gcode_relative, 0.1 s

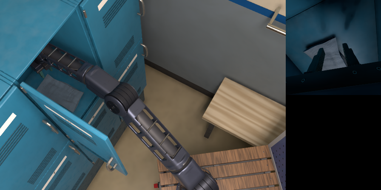R 824 -765 1072, 9 8 -99, -72 -69 -12, 46. Camera 342 80 2565, 0 -40 -92, -99 12 -5

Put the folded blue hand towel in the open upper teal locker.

G91 G1 X0.0 Y0.0 Z-8.4 A0.0 B0.0 C-0.3 S31.8
